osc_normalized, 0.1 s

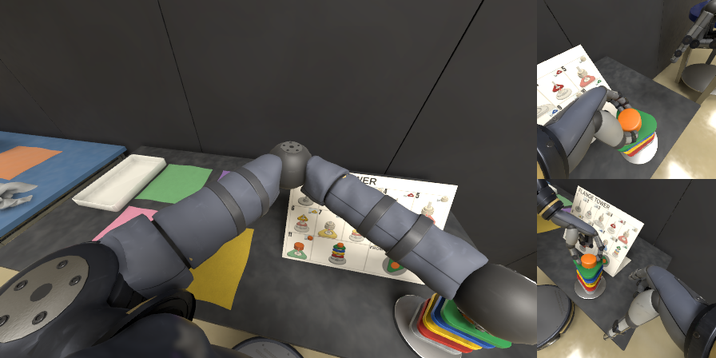R 398 -433 242, -20 28 -94, 80 59 0, 72, tips 15 -12 123, 16 106 124, 6 43 74, -10 40 66, -22 39 60. L 393 -253 185, -4 -42 -91, -100 10 0, 41, tips 15 -18 124, 23 -74 125, 6 -73 125, -10 -43 56, -22 -42 51. Base. Head 30 42. Camera 123 41 585, 64 37 -67, 50 -87 0

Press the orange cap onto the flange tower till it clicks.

[0.000, 0.000, 0.000, 0.000, 0.000, 0.000, -0.51, 0.000, 0.000, 0.000, 0.000, 0.000, 0.000, 0.000, 0.000, 0.000, 0.000, 0.000, 0.000, 0.000, 0.000, 0.000, -0.002, 0.002, -0.006, 0.000, 0.000, 0.000, 0.46, 0.000, 0.000, 0.000, 0.000, 0.000, 0.000, 0.000, 0.000, 0.000, 0.000, 0.000, 0.000, 0.000, 0.000, 0.000, 0.000, 0.000, 0.000, 0.000, 0.000]
